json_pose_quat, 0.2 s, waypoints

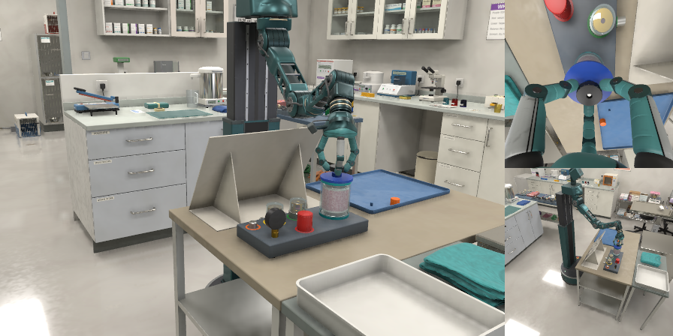R 662 -84 180, -1 0 -100, -87 49 0, 39, tips 0 -27 151, 24 14 151, -25 14 152. Base. Camera 1678 -804 508, -88 40 -26, 41 91 1
{"arm": {"position": [0.662, -0.084, 0.180], "rotation": [0.003, 0.507, -0.862, -0.001], "gripper": 0.039, "thumb": [0.000, -0.027, 0.151], "index": [0.024, 0.014, 0.151], "middle": [-0.025, 0.014, 0.152]}, "base": [0.000, 0.000, 0.000]}

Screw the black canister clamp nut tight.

{"arm": {"position": [0.663, -0.085, 0.180], "rotation": [0.003, 0.588, -0.809, 0.000], "gripper": 0.036, "thumb": [0.000, -0.030, 0.152], "index": [0.018, 0.010, 0.152], "middle": [-0.022, 0.012, 0.153]}}
